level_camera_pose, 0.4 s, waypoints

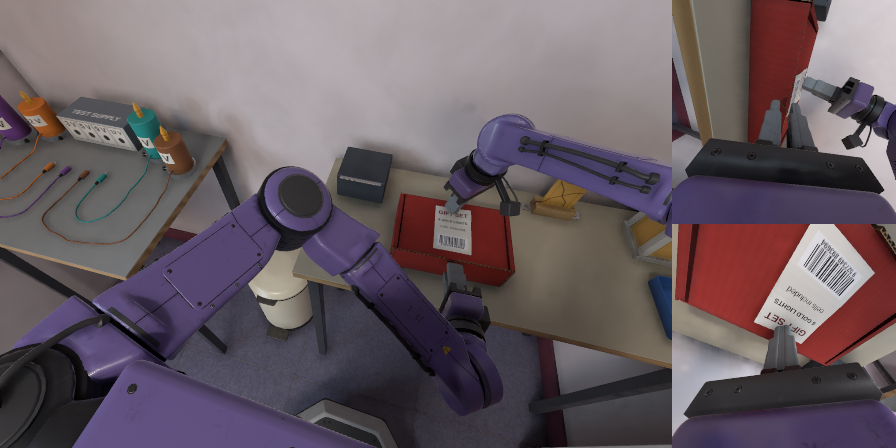R 258 531 438, -8 98 15, -86 1 -52, 0. L 225 542 277, 21 31 93, 8 -95 30, 14. Base. Camera 617, 0 81 59, 100 0 0
R564633359492598515414501448000 L556635319521531593508405530014 B500500500

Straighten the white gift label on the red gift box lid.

R563634356491598516414501449000 L557642323521531593508405530014 B500500499
